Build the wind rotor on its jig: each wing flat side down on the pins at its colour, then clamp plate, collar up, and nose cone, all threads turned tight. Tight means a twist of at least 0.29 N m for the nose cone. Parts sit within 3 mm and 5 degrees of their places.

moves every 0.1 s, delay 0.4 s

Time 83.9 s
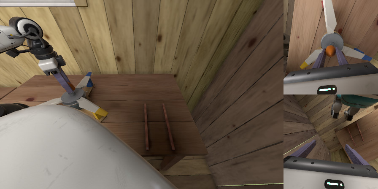C545 R589521270500600500420500560128e591473197 L406586344500600500442500582041e376529276 E537545

hold
hold
L500505500
L500509500
L499510500
L500509500
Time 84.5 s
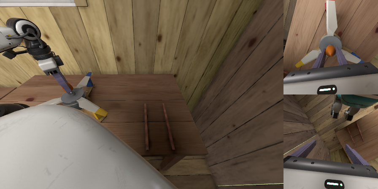C545 R589521270500600500420500560128e591473197 L405586345500600500438500579041e376529276 E537545

L500506500
hold
hold
hold
L500501500500514500500
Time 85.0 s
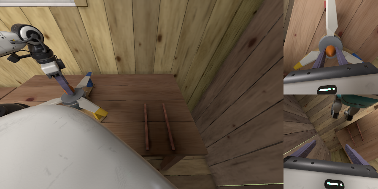C545 R588521270500600500420500560128e591473197 L405590345500600500439500579041e376529275 E537545

L500501500500529500500e500504501
L500501500500542500500
L500501500500550500500
L500501500500554500500e500503501
L500501500500555500500
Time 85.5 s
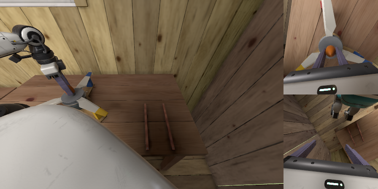C545 R589521270500600500420500560128e591473197 L405590345500600500457500590041e376530275 E537545

L500501500500555500500e499505499
L500501500500555500500
L500501500500555500500
L500501500500554500500e500504501
L500501500500554500500
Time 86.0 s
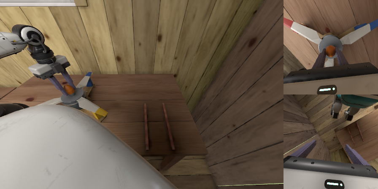C545 R588521270500600500420500560128e591473197 L405590345500600500553500585041e376531276 E537545

L500501500500555500500
L500501500500555500500e500504501
L500501500500554500500
L500501500500554500500
L500501500500555500500e500503501
